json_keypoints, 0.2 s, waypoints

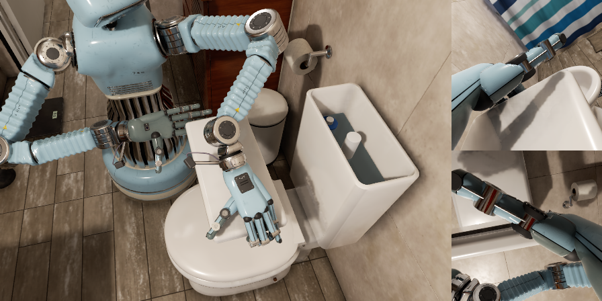R 487 137 378, 71 37 60, -28 93 -24, 108, tips 123 35 39, 29 205 87, 4 220 88, -20 206 87, -43 176 76. L 776 249 323, 5 1 -100, -97 -24 -5, 1, tips 112 -93 55, 23 -111 126, 7 -110 128, -14 -118 123, -30 -152 106. Camera 1095 115 1083, -59 14 -80, 23 97 1
{"right": {"points": [401.2, 92.5, 306.5, 504.7, 77.7, 393.5, 468.5, 196.5, 362.7], "thumb": [123.3, 34.5, 39.2], "index": [29.2, 204.6, 86.6], "middle": [4.2, 219.7, 88.1], "ring": [-20.0, 206.1, 87.5], "little": [-42.5, 176.3, 76.0]}, "left": {"points": [769.6, 247.7, 442.9, 765.2, 246.2, 322.5, 785.9, 251.4, 323.6], "thumb": [112.3, -92.5, 55.1], "index": [23.4, -110.8, 125.9], "middle": [6.5, -110.0, 127.8], "ring": [-13.7, -118.4, 123.3], "little": [-30.1, -152.2, 106.1]}}

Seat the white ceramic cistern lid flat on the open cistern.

{"right": {"points": [406.1, 131.1, 345.0, 509.0, 109.6, 431.3, 477.5, 230.6, 404.0], "thumb": [123.3, 34.0, 39.1], "index": [19.4, 198.4, 95.2], "middle": [14.1, 212.0, 100.5], "ring": [-20.1, 206.6, 87.0]}, "left": {"points": [768.9, 279.9, 484.3, 767.5, 280.0, 363.9, 787.0, 284.9, 365.4], "thumb": [112.4, -92.5, 55.2], "index": [25.4, -103.7, 125.9], "middle": [6.5, -110.5, 126.8], "ring": [-10.7, -112.0, 121.3], "little": [-28.0, -154.1, 104.2]}}
